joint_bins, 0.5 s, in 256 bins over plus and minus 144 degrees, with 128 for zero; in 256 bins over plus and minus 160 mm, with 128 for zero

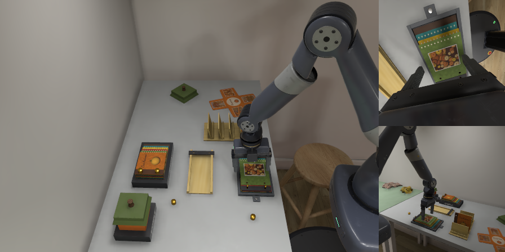R joints 17 46 103 -3 37 70, 413 -118 49, -9 -1 -100, -99 -10 9, 98. Torso joints 521. Base. Camera 475 604 869, 15 -74 -66, -99 -16 -5

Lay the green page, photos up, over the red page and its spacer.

130 127 133 131 121 124 252 128 128 128 128
